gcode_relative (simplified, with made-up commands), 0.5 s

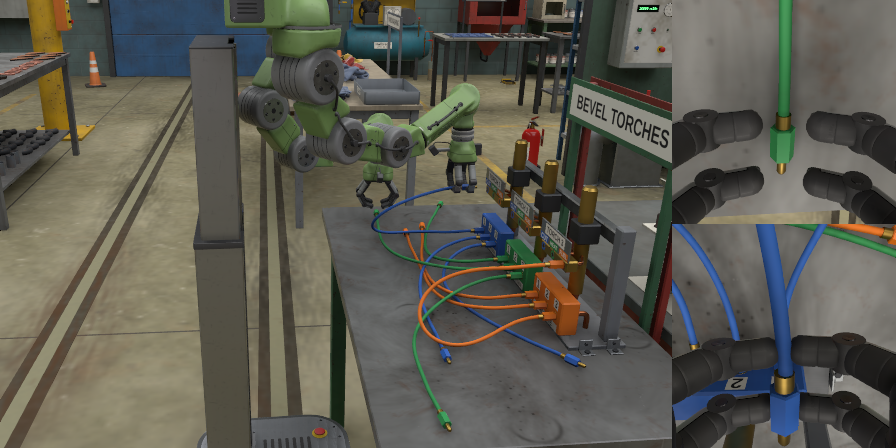R 531 134 158, 4 0 -100, 3 100 0, 4, tips 18 -9 129, 18 10 129, -18 12 129, -18 -13 129. L 347 377 36, 1 5 -100, -99 13 0, 22, tips 19 19 131, 18 -19 131, -18 -19 131, -18 19 131. Base. Camera -38 -1585 738, 12 93 -36, 99 -13 1

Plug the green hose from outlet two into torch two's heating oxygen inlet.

T1 G91 G1 X0.3 Y-0.1 Z-0.6 A-0.1 B-0.3 C0.1 S0.4
T2 G91 G1 X1.5 Y-0.2 Z-1.3 A0.0 B0.0 C0.0 S22.5
